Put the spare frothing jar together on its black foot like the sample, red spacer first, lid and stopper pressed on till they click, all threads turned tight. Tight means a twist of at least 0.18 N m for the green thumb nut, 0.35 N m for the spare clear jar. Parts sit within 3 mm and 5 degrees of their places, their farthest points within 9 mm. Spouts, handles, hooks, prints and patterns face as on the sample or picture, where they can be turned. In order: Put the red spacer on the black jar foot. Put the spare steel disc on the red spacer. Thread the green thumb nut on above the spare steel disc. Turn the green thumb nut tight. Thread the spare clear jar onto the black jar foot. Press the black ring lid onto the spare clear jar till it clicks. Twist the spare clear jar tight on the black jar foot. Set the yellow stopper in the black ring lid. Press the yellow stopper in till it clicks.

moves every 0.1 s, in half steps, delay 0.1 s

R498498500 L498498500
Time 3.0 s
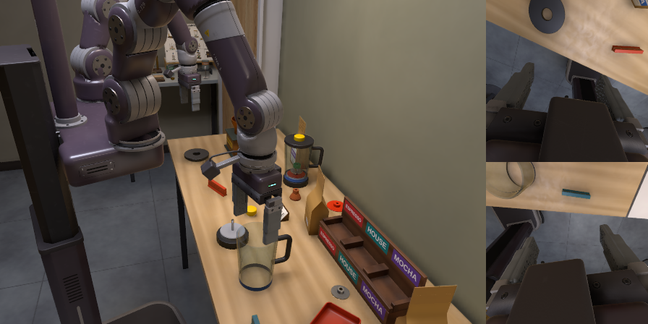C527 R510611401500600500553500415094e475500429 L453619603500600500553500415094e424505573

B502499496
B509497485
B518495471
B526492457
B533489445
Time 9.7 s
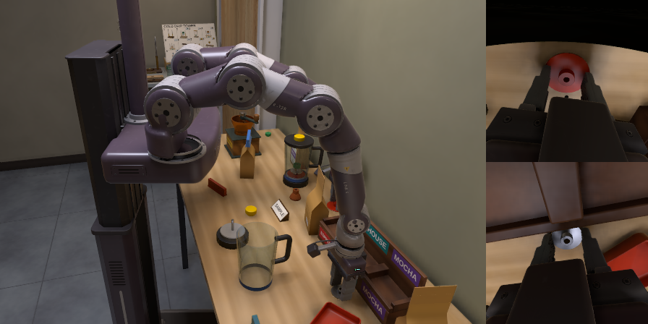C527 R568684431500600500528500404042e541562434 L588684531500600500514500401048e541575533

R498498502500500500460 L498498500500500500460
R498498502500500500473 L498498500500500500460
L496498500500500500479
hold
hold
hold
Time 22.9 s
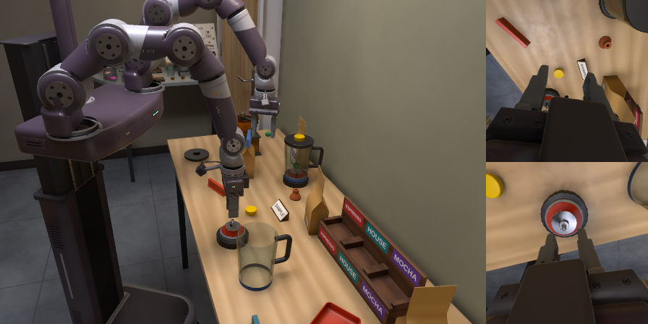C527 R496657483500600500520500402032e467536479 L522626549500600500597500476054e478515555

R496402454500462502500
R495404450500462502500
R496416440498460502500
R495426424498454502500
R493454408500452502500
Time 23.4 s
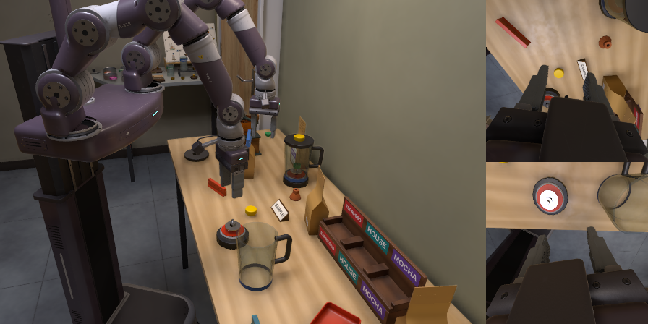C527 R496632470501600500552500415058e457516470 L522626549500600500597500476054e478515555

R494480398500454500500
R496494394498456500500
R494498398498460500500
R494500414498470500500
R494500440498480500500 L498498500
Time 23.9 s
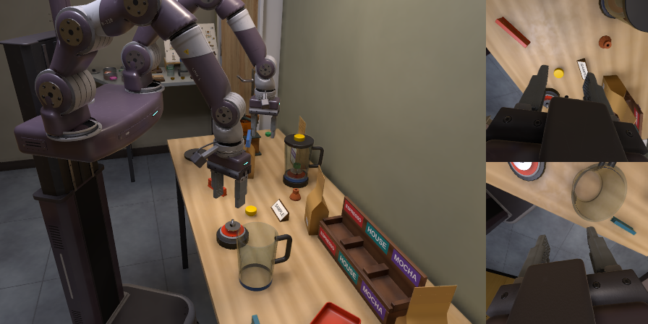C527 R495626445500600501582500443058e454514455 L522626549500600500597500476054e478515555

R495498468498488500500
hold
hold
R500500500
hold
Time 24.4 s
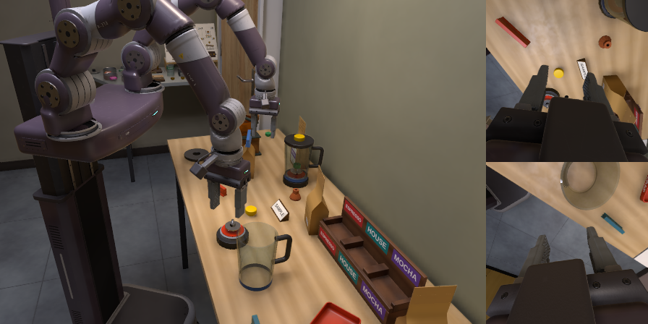C527 R495626437500600500587500451058e453515451 L522626549500600500597500476054e478515555

hold
B503506505
B509517513
B516529521
B521540528
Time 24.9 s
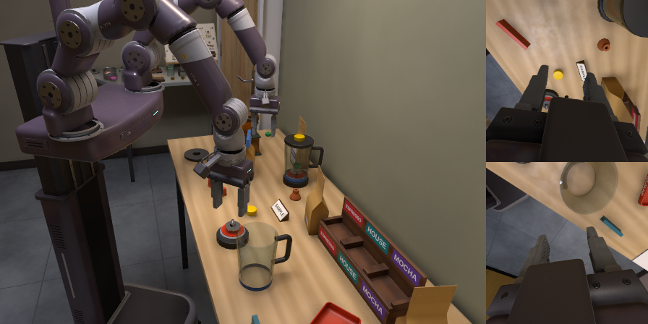C527 R498626439500600501588500452058e457515454 L523626552500600501598500478054e480515559

B524548534
B527554539
B528555540
R492496499 B528554540
B525550537
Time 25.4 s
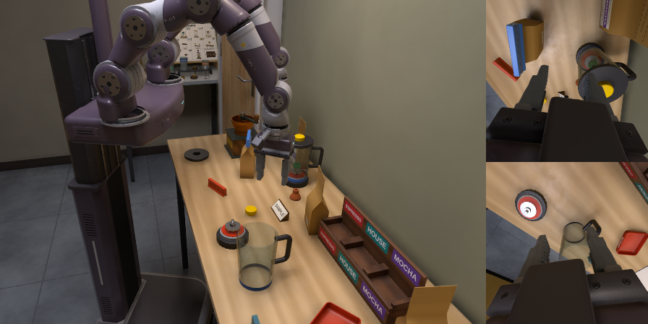C527 R527626477500600500593500464058e483515485 L537627593500600500600500491054e492515592

B522544533
B518536526
B513524517
B506512508
hold
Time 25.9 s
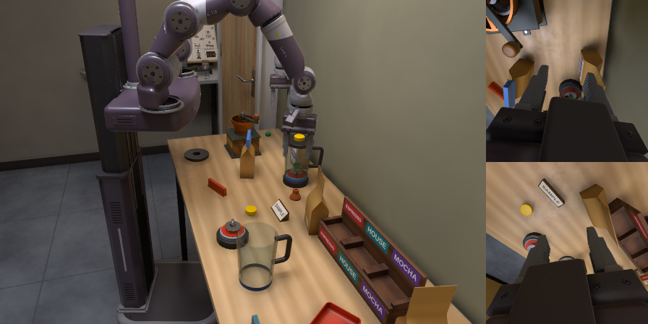C527 R546626512500600499597500474058e501514514 L544627627500600499600500502054e499514620

hold
hold
hold
hold
hold
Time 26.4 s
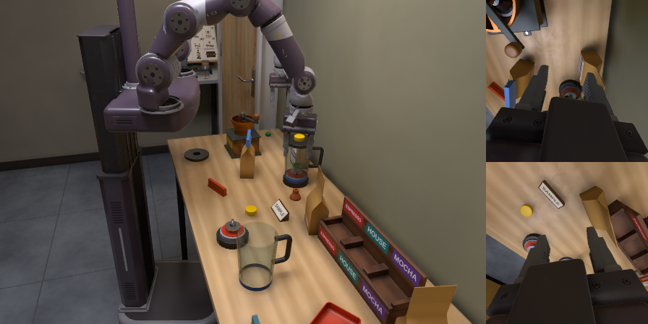C527 R546626511500600500597500475058e502515515 L543626627500600500600500502054e499515621

hold
hold
hold
L496506520500496500500
L494518545500490500500
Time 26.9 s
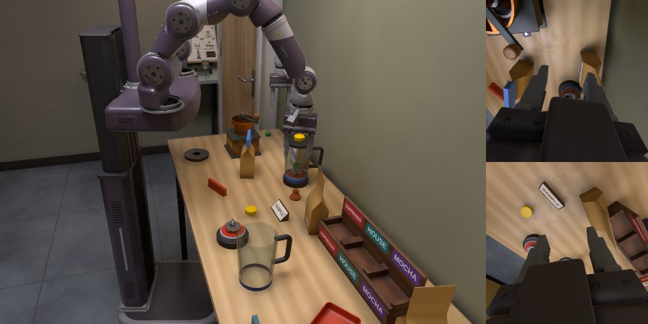C527 R546626511500600500597500475058e502515515 L543626627500600500600500502054e499515621

L491530569500484500500
L490538583500480500500
L488548588500478500500
L488552588502478498500
L488558586502478498500
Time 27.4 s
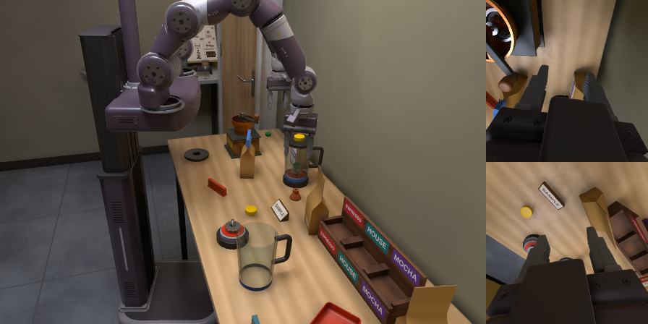C527 R546626512500600500597500475058e502515515 L542635645499600499599501517054e502522633

L488562582502480500500
L490566577502480500500
L491570577502480500500
L491572575502482498500
L491574571502482498500
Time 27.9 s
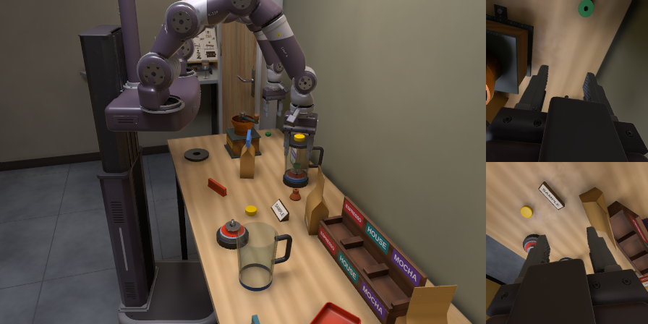C527 R546626512500600500597500475058e502515515 L539653667499600499593501536054e504538648

L491574567502482498500
L492572563504484500500
L493560551504486500500
L495542535502490498500
L498520516502494498500
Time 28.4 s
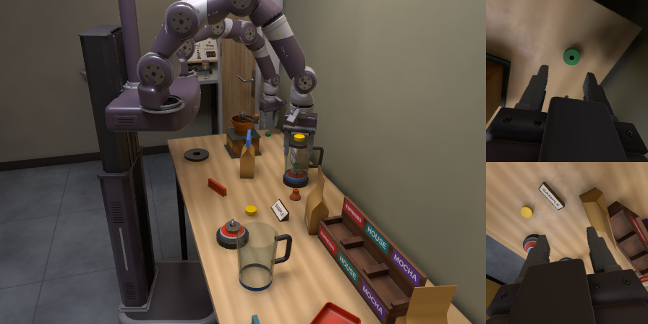C527 R546626512500600500597500475058e502515515 L537673684499600499587501549054e504559659

hold
hold
hold
L498498500
L498498500
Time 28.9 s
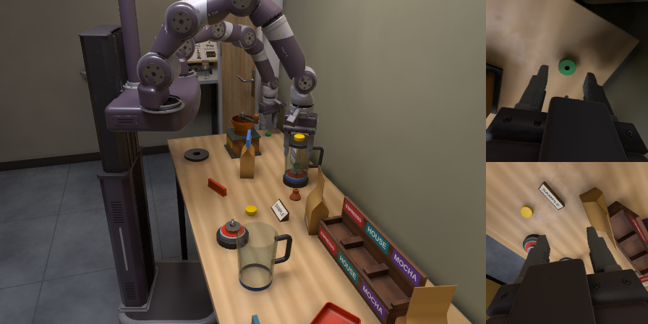C527 R546626512500600500597500475058e502515515 L537675686500600500586500552054e503562661

hold
L500496500
hold
hold
hold
L498516498
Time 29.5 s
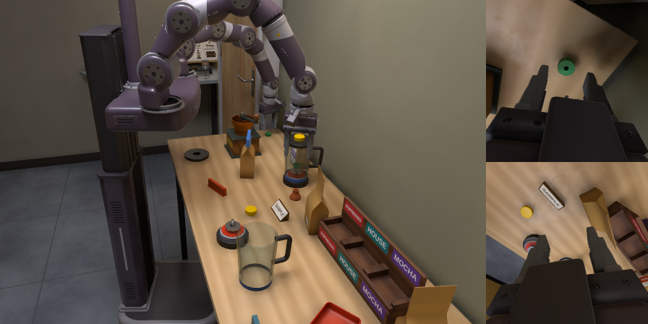C527 R546626512500600500597500475058e502515515 L537675687500600500586500552054e503562661

L498532496
L498536496
L500530498
L498522498
L498512498
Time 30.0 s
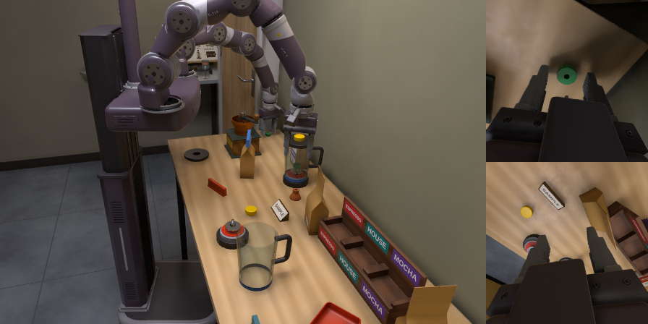C527 R546626512500600500597500475058e502515515 L537683686500600500586500552054e503569661

hold
hold
L500496500500500500460
L498498500500500500460
L498498498500500500460
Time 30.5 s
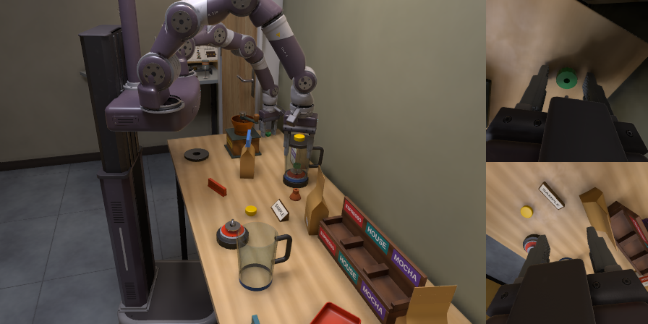C527 R546626512500600500597500475058e502515515 L537685686500600500586500552053e503571661

hold
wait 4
L498498496
hold
hold
hold
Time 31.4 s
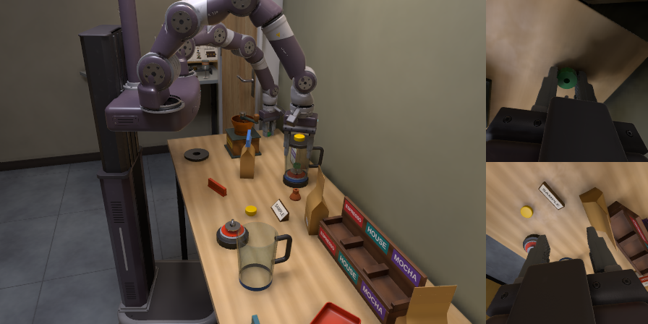C527 R546626512500600500597500475058e502515515 L537684686500600500586500552029e503571660

L498474496
L497450490
L493426473500494500500
L489414453500488500500
L488408439500486500500
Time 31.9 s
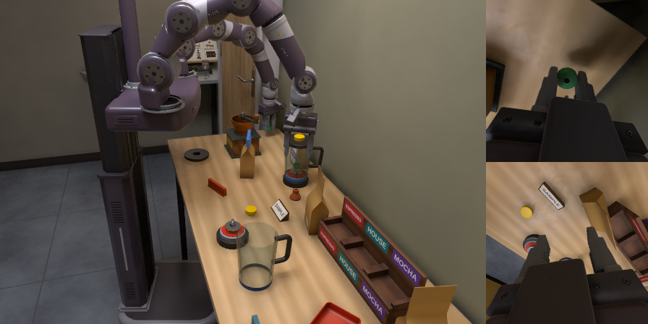C527 R546626512500600500597500475058e502515515 L536673682501600501584499554029e504561659

L487412433498486502500
L489412431498486502500
L489414431498486502500
L491418429498486500500
L496424422498484500500
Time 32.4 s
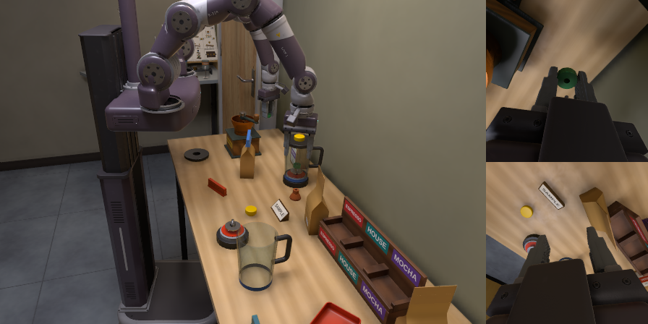C527 R546626512500600500597500475058e502515515 L534650665500600501576499565029e502535648

L504438413498482502500
L513454404498480502500
L520474398498482500500
L524490393498484500500
L522498393498484500500
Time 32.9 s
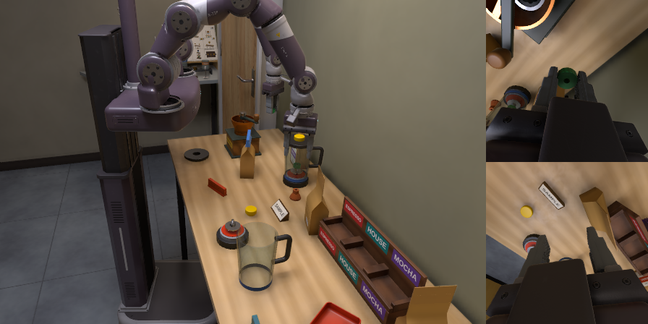C527 R546626512500600500597500475058e502515515 L537638640500600501565500576029e501521632

L516498392498484500500
L505498391498484498500
L495498390498482498500
L485498393498484500500
L478498398498486500500
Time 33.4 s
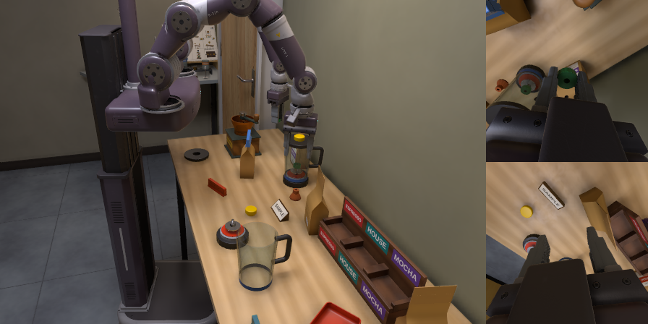C527 R546626511500600500597500475058e502515515 L540638612500600501552499585029e503521614

L478500418498490500500
L482500441498492500500
L491498471
L495498490
L498498498500500500500
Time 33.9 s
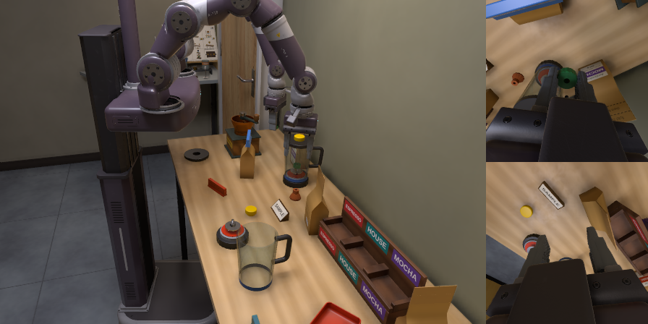C527 R546626511500600500597500475058e502515515 L536638596500600500546500589029e501520603

hold
hold
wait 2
L498500502
L498500504
hold
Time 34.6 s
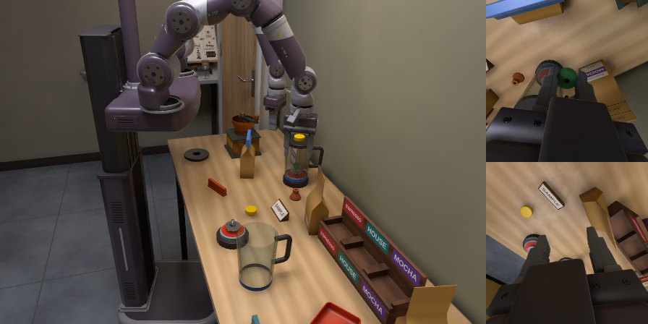C527 R546626511500600500597500475058e502515515 L536638595500600500546500589029e501520602

hold
hold
B499498500
B497491500
B493481500
B489471500
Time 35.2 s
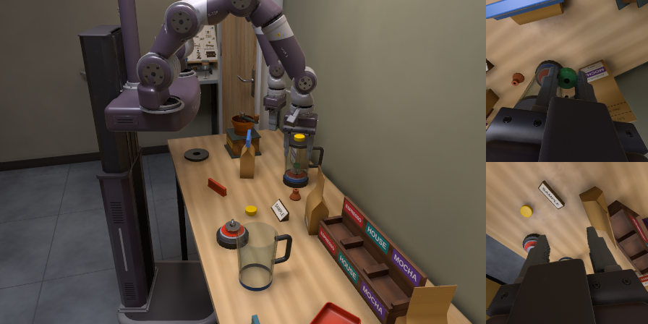C527 R546626511500600500597500475058e501515513 L536638595500600500546500589029e500520601

B485461500
B483454500
B480447500
B479443500
B477439500
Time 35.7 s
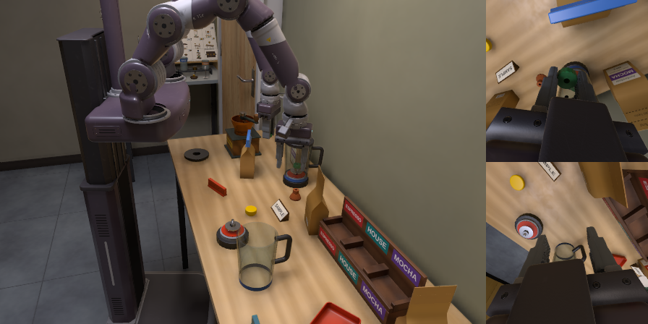C527 R538626488500600500597500475058e494515491 L527638573500600500546500589029e493520579

B476437500
B476436500
B477438500
B478441499
B480446499
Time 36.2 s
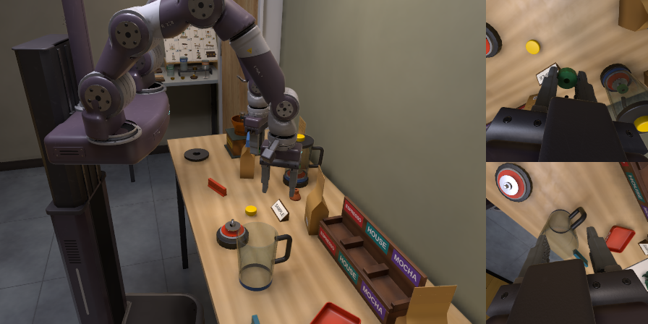C527 R525626454500600500597500475058e482515458 L515638539500600500546500589029e481520546

B482453500
B485461500
B488468500
B492478500
B496488500
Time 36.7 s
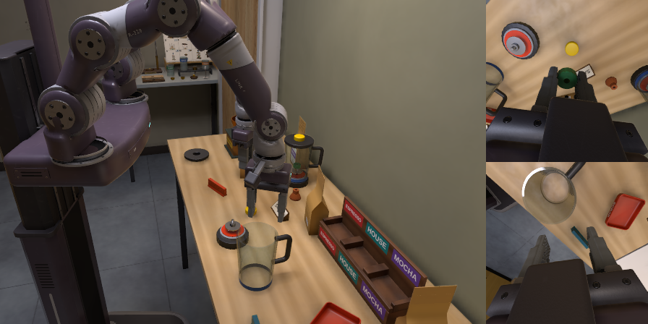C527 R517626430500600500597500475058e473515434 L507638514500600500546500589029e472520521

hold
hold
hold
hold
hold
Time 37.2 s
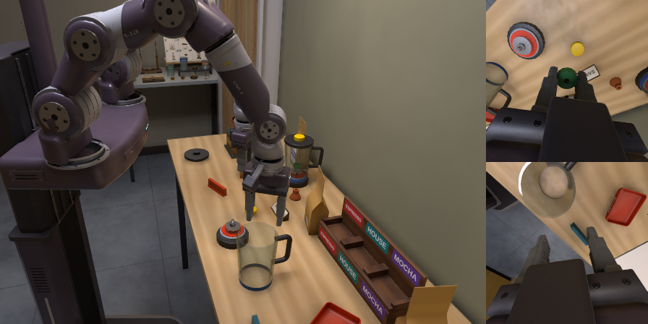C527 R516626428500600500597500475058e472515431 L506638512500600500546500589029e471520518

hold
hold
hold
hold
hold
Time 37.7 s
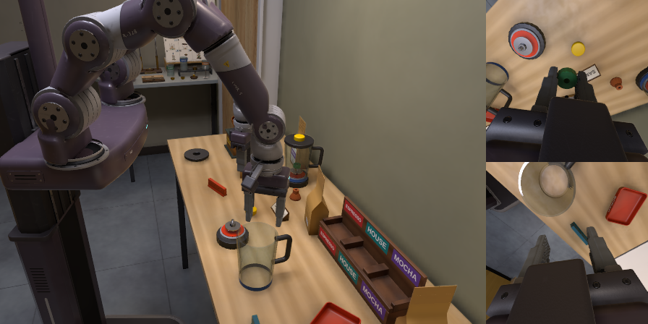C527 R516626427500600500597500475058e472515431 L506638511500600500546500589029e471520518

L492506485500504500500
L487514467500510500500
L483526449500516500500
L480538436498520498500
L477550432498522498500
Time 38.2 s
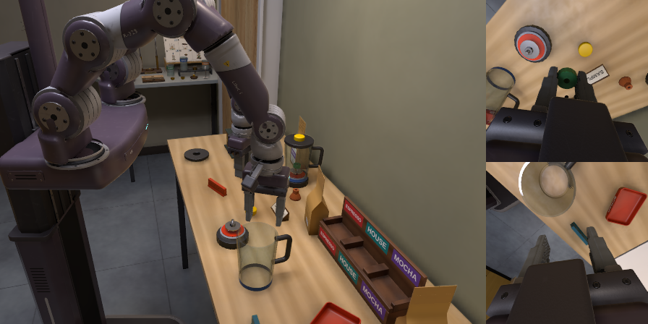C527 R516626427500600500597500475058e472515431 L504642505499600501552500585029e472523514

L475558434500522500500
L478562440500520500500
L481560448498518498500
L484548461498514498500
L489534473498510500500
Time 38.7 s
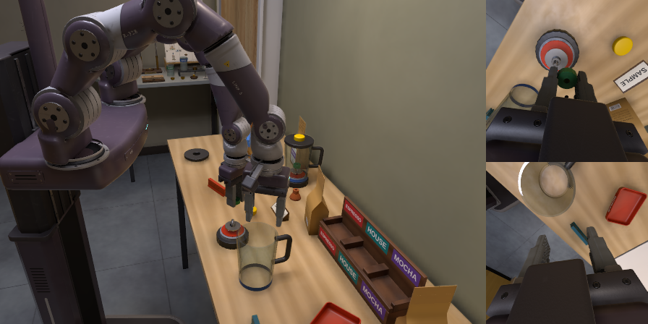C527 R516626427500600500597500475058e472515431 L499657488500600501567499574029e473536500

L495516486
hold
L498498502
hold
hold
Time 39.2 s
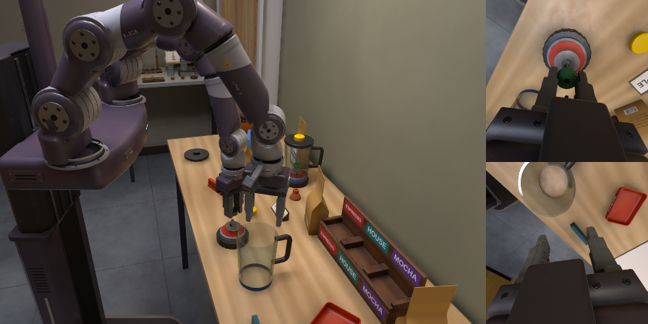C527 R516626427500600500597500475058e472515431 L498662484500600500570500571029e473540497

hold
L498510500
L498520498
L498520500
L498514500
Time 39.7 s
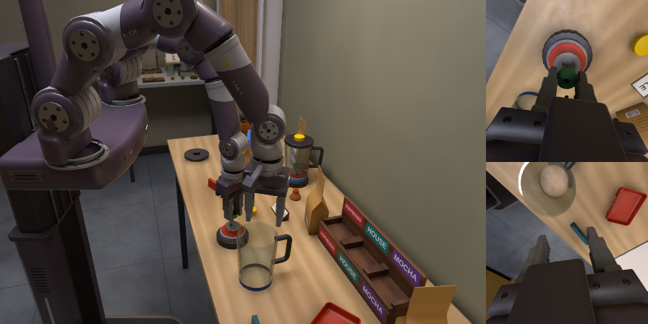C527 R516626427500600500597500475058e472515431 L498664484499600500570500571029e474542497

L498514500
L498514502
L498510502
L498508502500508498500
L498506500500550498500
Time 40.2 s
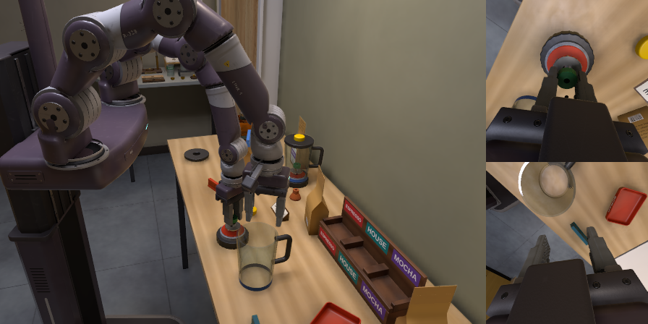C527 R516626427500600500597500475058e472515431 L498668484500600500571500571029e475546496

L498506502500594500500
L498506502500614500500
L500506502500618500500
L500506502500620500500
L500506502500622500500
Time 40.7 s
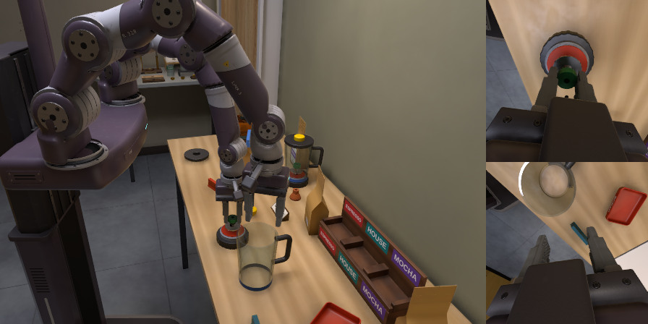C527 R516626427500600500597500475058e472515431 L497668484500600500599500489029e475546496

L500506502500622500500
L502506502500622500500
L502506502500620500500
L502506502500622500500
L502506502500620498500
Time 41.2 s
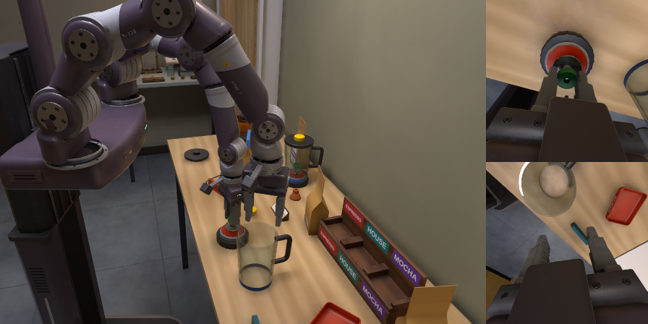C527 R516626427500600500597500475058e472515431 L497668484500600500544500410029e475546496

L502506500500620498500
L504506500500620500500
L504506500500620498500
L502506498500620498500
L502506498500622498500
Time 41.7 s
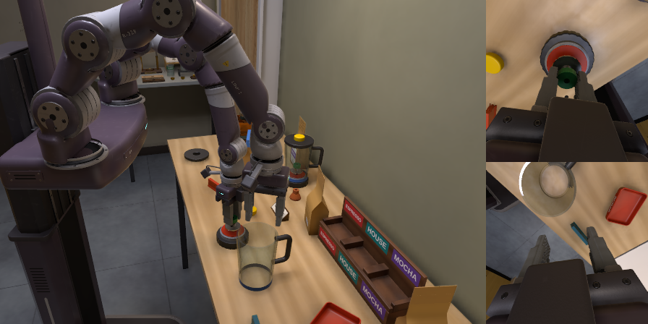C527 R516626427500600500597500475058e472515431 L497668485499600500431500427029e475546496

L502506498500622498500
L502506498500622498500
L502506498500622498500
L500506498500620498500
L500506496498620498500
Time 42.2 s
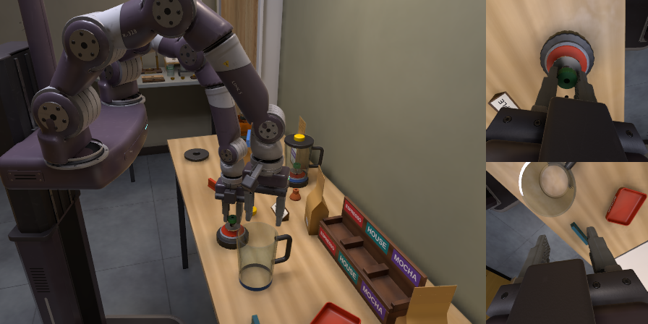C527 R516626427500600500597500475058e472515431 L497669485500600501402499519029e475546496

L500506496498620500500
L500506498500620500500
L498506498498622498500
L498506498498620498500
L498506498500612500500
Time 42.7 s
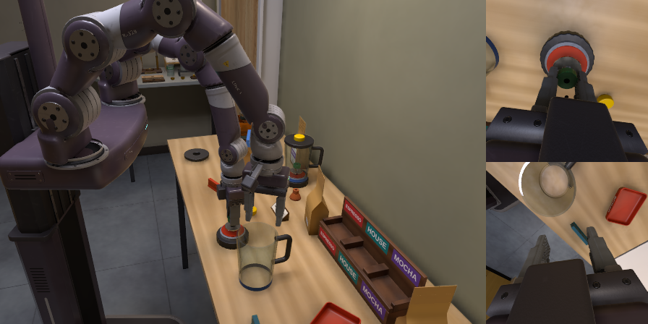C527 R516626427500600500597500475058e472515431 L498669484500600500484500599029e475546496

L498502500500572500500
L498500500498526500512
L498500500500506500500
hold
hold
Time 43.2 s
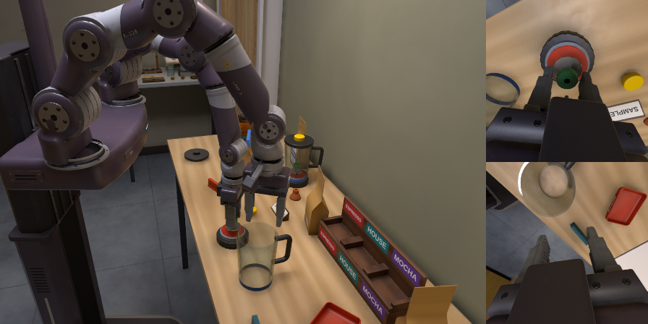C527 R516626427500600500597500475058e472515431 L498669484500600500527500596041e475546496

hold
hold
hold
L498498502500450500500
L498498502500400500500
L498498502500382500500
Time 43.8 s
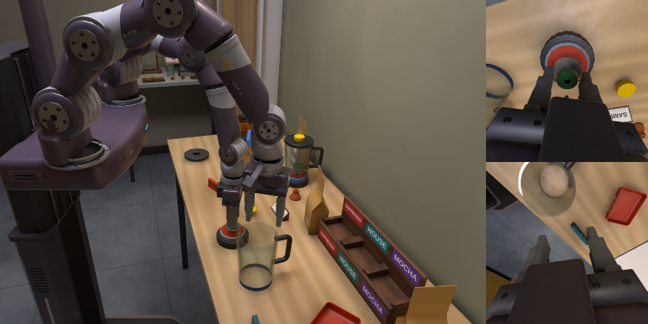C527 R516626427500600500597500475058e472515431 L498669484500600500503500600041e475546496

L498500500500380500500
L498500500500378500500
L498500502500380500500
L498498502500380500500
L498498502500380500500
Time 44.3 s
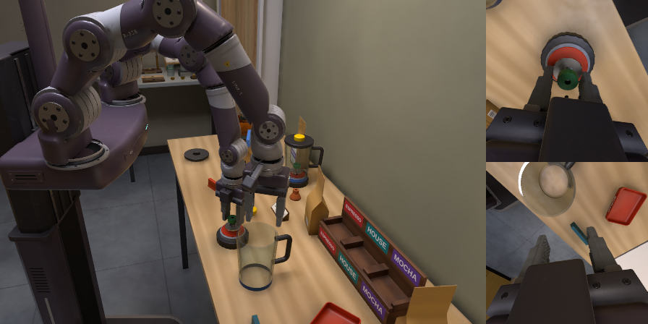C527 R516626427500600500597500475058e472515431 L498669484500600500412500547041e475546496

L498498502500380500500
L498500502500380500500
L498500502500380500500
L498500500500380500500
L498498500500380500500
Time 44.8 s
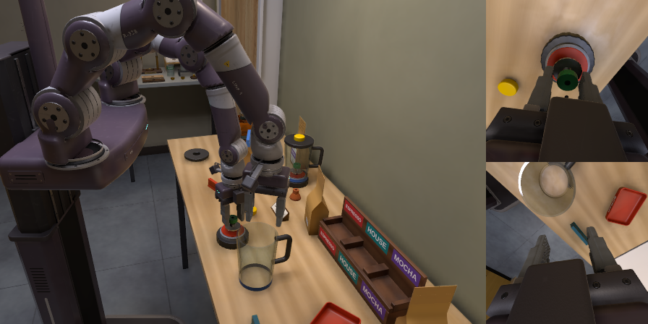C527 R516626427500600500597500475058e472515431 L498669484500600500420500440041e475546496

L498498502500380500500
L498498502500382500500
L498500502500380500500
L498500502500380500500
L498498502500378500500
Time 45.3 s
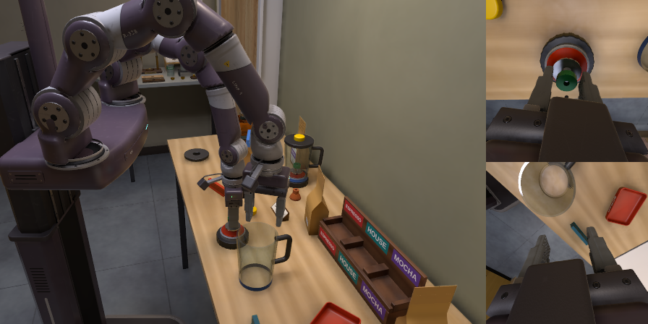C527 R516626427500600500597500475058e472515431 L498669485500600500519500402041e475546496

L498498500500382500500
L498498500500380498500
L498500502500380498500
L498498502498380500500
L498498502498378500500
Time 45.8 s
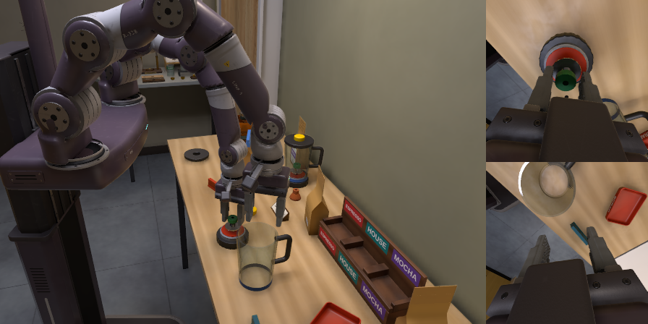C527 R516626427500600500597500475058e472515431 L498669485500600500596500474041e475546496

L498500502500380500500
L498500502500380500500
L498498500500388500500
L498498500500430500500
L498498502500474500460
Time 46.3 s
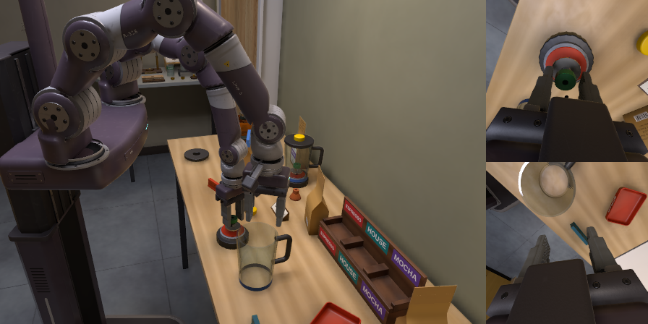C527 R516626427500600500597500475058e472515431 L498669485500600500570500571041e475546497

L498498502
hold
hold
L498500500500510500500
L498502500500550500500
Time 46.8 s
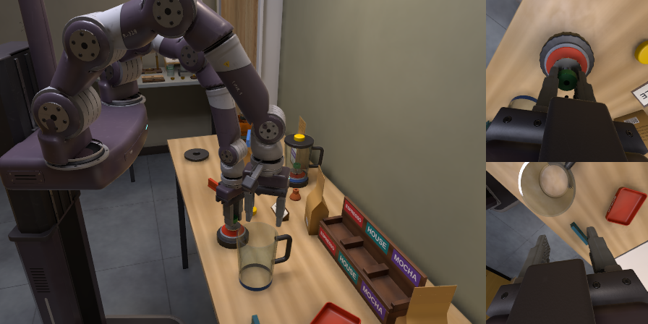C527 R516626427500600500597500475058e472515431 L498669485500600500567500574027e475546496

L500504502500594500500
L500506502498616500500
L500506502500622500500
L500506502500622500500
L500506502500622500500
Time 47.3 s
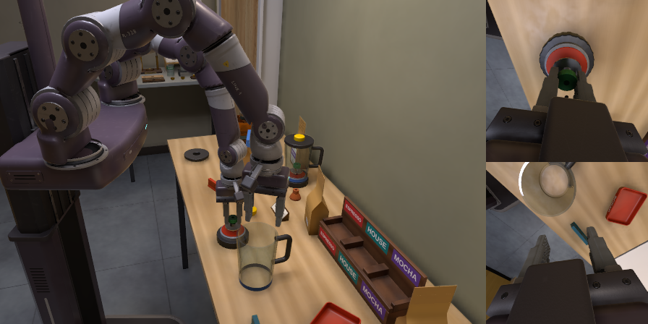C527 R516626427500600500597500475058e472515431 L497669485500600500600500492027e475547496

L500506502500622500500
L500506502500620500500
L500506502500620500500
L500506502500622500500
L500506502502624500500
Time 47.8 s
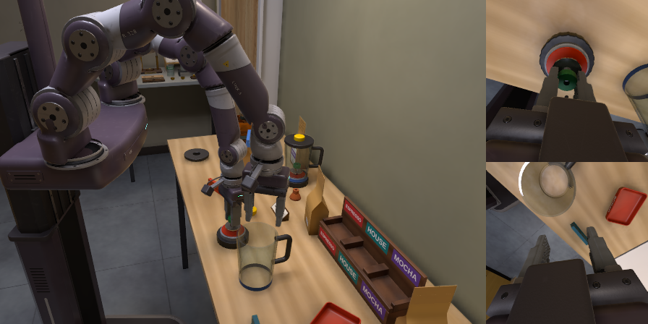C527 R516626427500600500597500475058e472515431 L497670485500600499537500407027e475547497

L500506502502624500500
L500506502500622500500
L500506502500622498500
L500506500500620498500
L500506500500620498500
